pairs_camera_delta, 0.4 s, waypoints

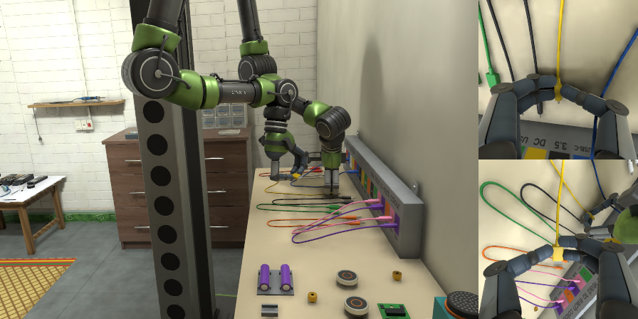R 155 49 1025, 45 80 41, 69 -59 41, 8, tips 0 -15 128, 12 8 130, -12 12 130. L 279 110 1127, 2 99 13, 20 -14 97, 4, tips 0 11 127, 12 -10 131, -12 -10 132. Base. Camera 1225, -5 -96 -27

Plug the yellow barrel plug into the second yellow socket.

R: position x=+0 y=+0 z=+0 rotation rx=+0.0 ry=+0.0 rz=+0.1 grip=-8 thumb thumb_x=+0 thumb_y=+5 thumb_z=-2 index index_x=+0 index_y=-4 index_z=-2 middle middle_x=+0 middle_y=-5 middle_z=-2 | L: position x=-1 y=+6 z=+1 rotation rx=-3.6 ry=+0.0 rz=+1.1 grip=-4 thumb thumb_x=+0 thumb_y=-19 thumb_z=-15 index index_x=+0 index_y=+19 index_z=-12 middle middle_x=+0 middle_y=+19 middle_z=-13 | base forward=+0 left=+0 turn_left=+0.0
